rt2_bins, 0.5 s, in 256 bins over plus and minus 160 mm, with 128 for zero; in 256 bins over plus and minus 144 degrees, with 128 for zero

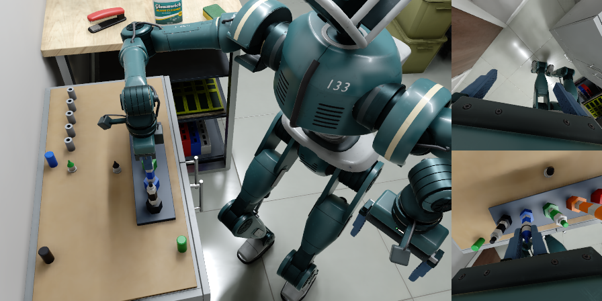R 417 -233 136, 0 0 -100, -58 -81 0, 18. L 298 320 277, 0 0 -100, 0 -100 0, 110. Base. Camera 751 322 939, -48 -43 -77, -70 71 4

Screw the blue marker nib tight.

0 128 128 128 128 128 84 232 128 128 128 128 128 128 0 128 128 128
